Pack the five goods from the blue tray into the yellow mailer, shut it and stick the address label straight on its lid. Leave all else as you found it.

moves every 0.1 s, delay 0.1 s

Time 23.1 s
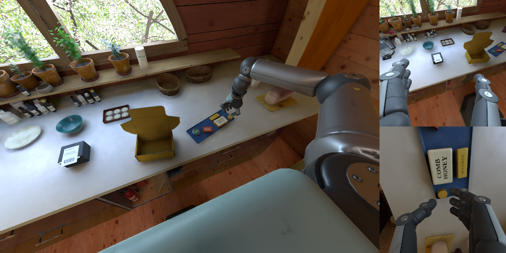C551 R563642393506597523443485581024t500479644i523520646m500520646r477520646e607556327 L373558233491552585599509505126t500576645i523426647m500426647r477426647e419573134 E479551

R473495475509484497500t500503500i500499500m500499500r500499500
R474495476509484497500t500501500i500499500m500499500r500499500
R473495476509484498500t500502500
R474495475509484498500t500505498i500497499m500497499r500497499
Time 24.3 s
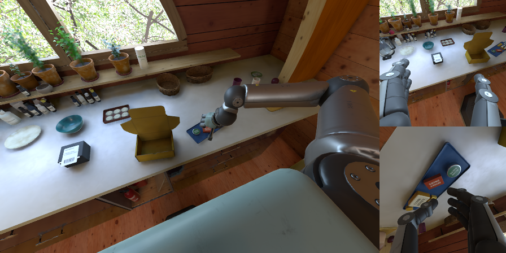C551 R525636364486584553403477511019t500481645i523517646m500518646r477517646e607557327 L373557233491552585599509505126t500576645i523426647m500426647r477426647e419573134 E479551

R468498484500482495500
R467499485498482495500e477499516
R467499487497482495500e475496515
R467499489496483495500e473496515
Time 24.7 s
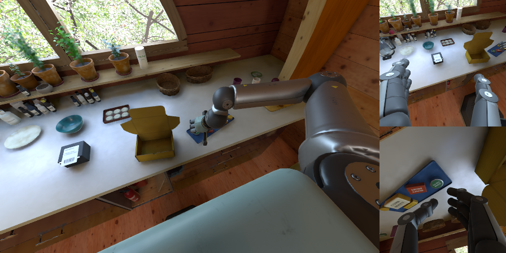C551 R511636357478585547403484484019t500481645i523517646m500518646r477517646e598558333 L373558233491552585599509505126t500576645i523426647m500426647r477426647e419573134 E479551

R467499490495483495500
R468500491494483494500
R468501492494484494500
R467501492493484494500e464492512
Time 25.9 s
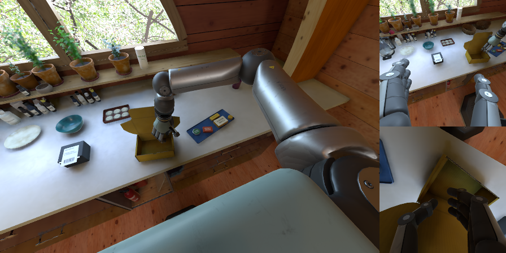C551 R467637346485599504436494423019t500481645i523517646m500518646r477517646e550548345 L373558233491552585599509505126t500576645i523426647m500426647r477426647e419573134 E479551

R487500497497493497500e476492496
R495500498e490494498
Re496499499
hold
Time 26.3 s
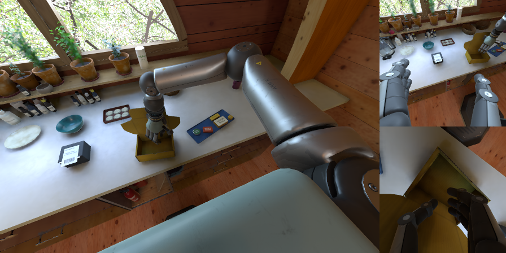C551 R462638345489599500443494418019t500481645i523517646m500518646r477517646e539543343 L374558233491552585599509505126t500576645i523426647m500426647r477426647e420573134 E479551

R501499500
hold
hold
R502499500
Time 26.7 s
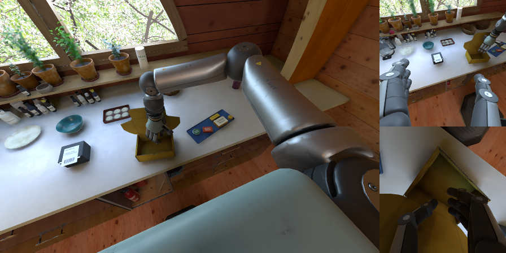C551 R461638345489599500443494418019t500481645i523517646m500518646r477517646e539544343 L373558233492552585600509505126t500576645i523426647m500426647r477426647e420573134 E479551

hold
hold
hold
R505495500500502501500t500498500i500502500m500502500r500502500
R511491501502504502500t500494500i500505500m500505500r500505500
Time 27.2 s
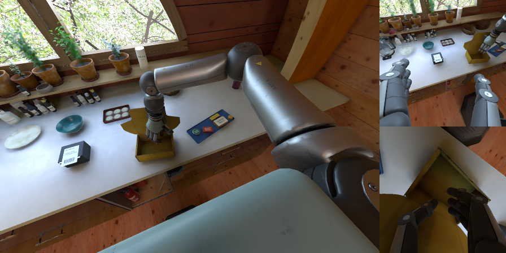C551 R462638345489599500443494418019t500481645i523517646m500518646r477517646e539544343 L374558233492552585599509505126t500576645i523426647m500426647r477426647e420573134 E479551

R521492504504508504500t500491500i500509500m500509500r500509500
R529495505505513505500t500490500i500509500m500509500r500509500
R534497506506515506500t500493500i500507500r500507500
R534498506507515507500
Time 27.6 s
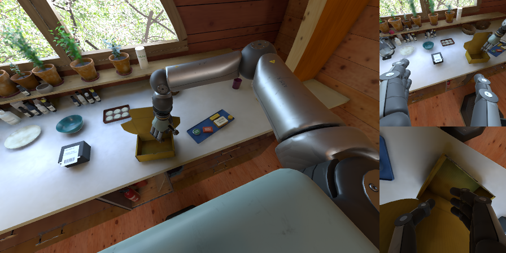C551 R469635347485599506433494426032t500474645i523525646m500525646r477524646e551543345 L374558233492552585600509504126t500576645i523426647m500426647r477426647e420573134 E479551

R533498506507516507500e540500497
R534498507507516506500m500501500
R534498507507516506500
R534499506506516507500
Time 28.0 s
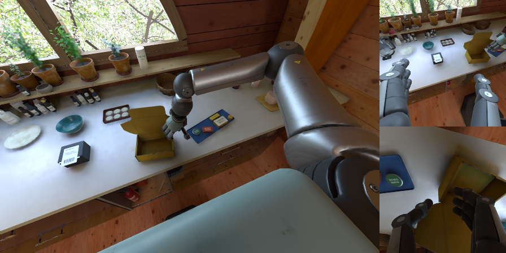C551 R484634351478595521418494443040t500470645i523528647m500528647r477528647e568543344 L373558233492552585600509504126t500576645i523426647m500426647r477426647e419573134 E479551

R534499506506515507500
R534499507507515506500
R534499508506516506500
R534499508506517506500e529503488
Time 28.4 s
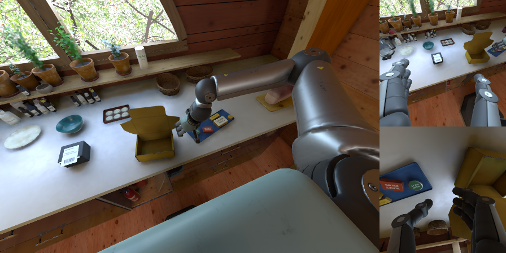C551 R498634354475590536408490463040t500470645i523528647m500528647r477528647e584546340 L373557233492552585600509504126t500576645i523426647m500426647r477426647e419573134 E479551

R534500509505517505500e526502487
R534500511504517505500e526503485
R534502513502517505500
R533503514501517504500
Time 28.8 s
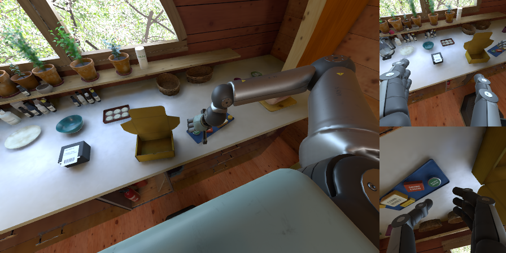C551 R513634359479585548402483487040t500470645i523528647m500528647r477528647e597548334 L373558233492552585600509504126t500576645i523426647m500426647r477426647e419573134 E479551

R534503516500518504500
R533504517498518504500
R532504518497518504500
R530505519496517503500
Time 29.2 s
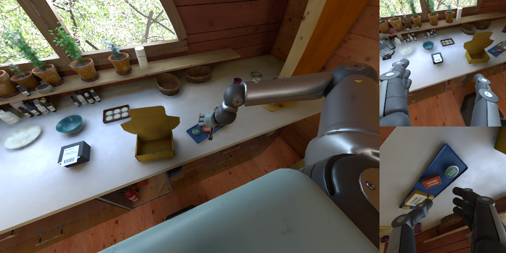C551 R527635366487584552404477513040t500470645i523528647m500528647r477528647e607550328 L373558233492552585599509504126t500576645i523426647m500426647r477426647e419573134 E479551

R529506520494517503500e507497494
R529507522493517503500
R527506523493516502500
R527508522492516502500
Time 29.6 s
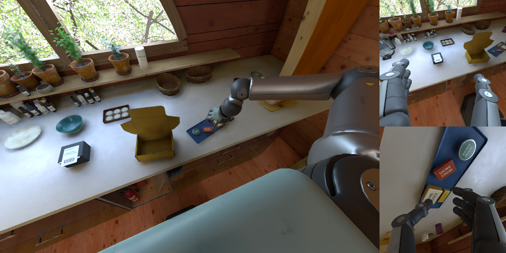C551 R540638375496588547412475539040t500470645i523528647m500528647r477528647e611550324 L373558233491552585599509504126t500576645i523426647m500426647r477426647e419573134 E479551

R526508523491515503500
R527507523491515503500
R527507523491516502500
R526508522491516502500
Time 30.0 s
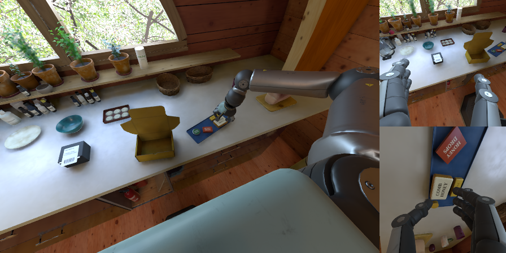C551 R552642385502593535425478562040t500470645i523528647m500528647r477528647e610551325 L373558233491552585599509504126t500576645i523426647m500426647r477426647e419573134 E479551

R526508523491515503500
R526508523491515503500e487500511
R526507522491515502500e482499514
R524506521492514502500
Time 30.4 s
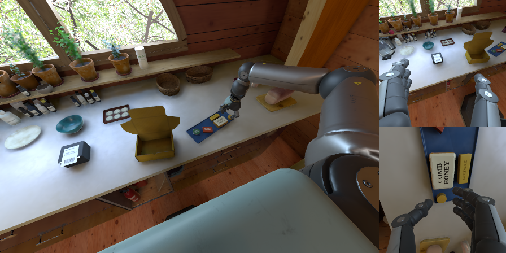C551 R564646395505598520443486581040t500470645i523528647m500528647r477528647e605551328 L373558233491552585599509505126t500576645i523426647m500426647r477426647e419573134 E479551

R518505516494511502500
R512503510496507501500
R506501504
R502500500500501500500
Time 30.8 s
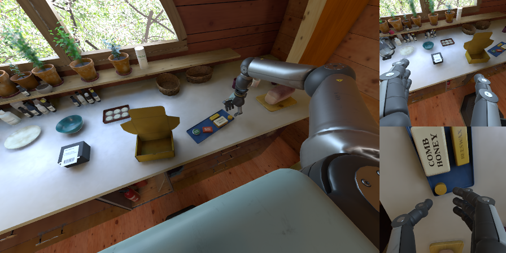C551 R572649402505599510457493590040t500470645i523528647m500528647r477528647e598552333 L373558233491552585599509504126t500576645i523426647m500426647r477426647e419573134 E479551

hold
hold
R500506500
R500513501501499500500
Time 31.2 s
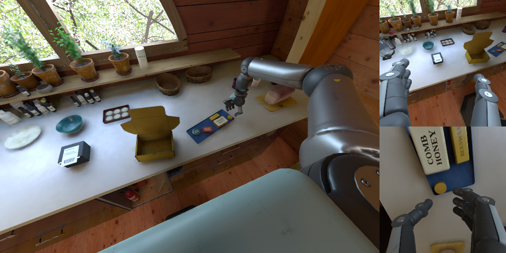C551 R572649402505599509458494590040t500470645i523528647m500528647r477528647e598553333 L373558233491552585599509505126t500576645i523426647m500426647r477426647e419573134 E479551

R500517500
R500516500
R498511501
R496506502
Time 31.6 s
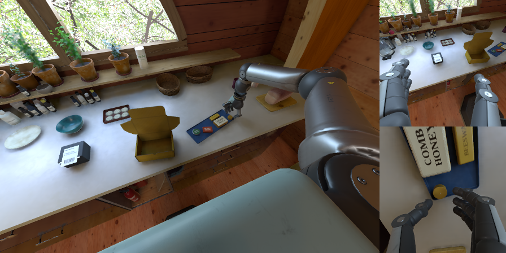C551 R572656403505599510457493590040t500470645i523528647m500528647r477528647e596556334 L373558233491552585599509504126t500576645i523426647m500426647r477426647e419573134 E479551

R494502504
R493500505
R493499505
R494499504
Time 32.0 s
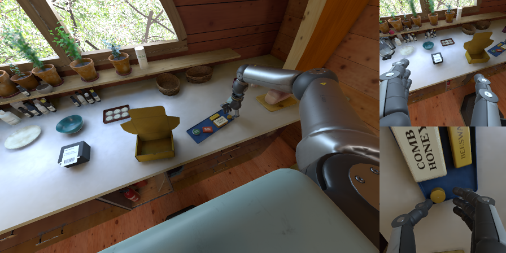C551 R570658405505599510457493590040t500470645i523528647m500528647r477528647e593557336 L373558233491552585599509504126t500576645i523426647m500426647r477426647e419573134 E479551

R495499503
R496499502
R498499501
hold
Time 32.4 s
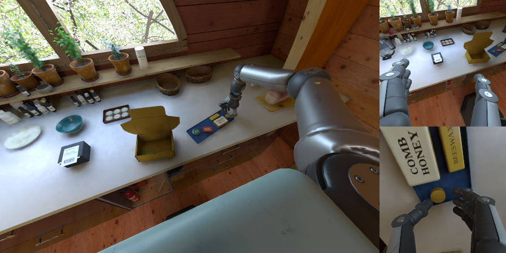C551 R567658406505599510457493590040t500470645i523528647m500528647r477528647e590557337 L373558233491552585599509505126t500576645i523426647m500426647r477426647e419573134 E479551

hold
hold
R501500497499498500500
R501502496497496501500
R501504496497495501500
